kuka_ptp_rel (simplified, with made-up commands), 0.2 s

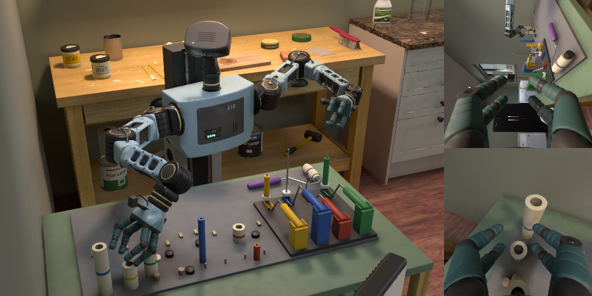R joints 108 52 -104 64 -131 92 -5, 593 -570 120, 16 -75 -64, -98 -22 0, 45, tips 19 -31 131, 19 31 131, -19 31 131, -19 -31 131. L joints 72 123 -79 124 10 59 81, 363 309 177, 49 -87 -1, -2 0 -100, 34, tips 18 26 131, 19 -25 130, -19 -25 131, -19 25 131. Torso joints 510. Base. Camera 1610 -910 950, -76 46 -46, 53 85 -1

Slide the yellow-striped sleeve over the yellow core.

R: PTP_REL {A1 -1.03, A2 0.39, A3 -0.01, A4 0.38, A5 0.23, A6 -0.69, A7 0.86}
R: GRIP(45.4)
L: GRIP(35.2)
